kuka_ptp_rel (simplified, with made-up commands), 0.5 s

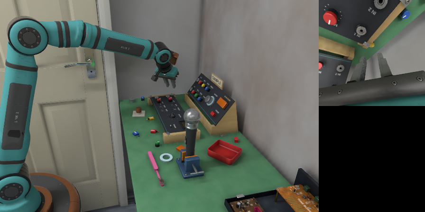R joints -35 14 95 18 47 -39, 703 507 93, 22 43 -88, -90 44 -1, 28. Camera 730 -729 571, -7 90 -44, 100 7 -1

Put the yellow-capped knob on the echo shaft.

PTP_REL {A1 0.19, A2 5.33, A3 -5.14, A4 1.68, A5 9.16, A6 -17.77}
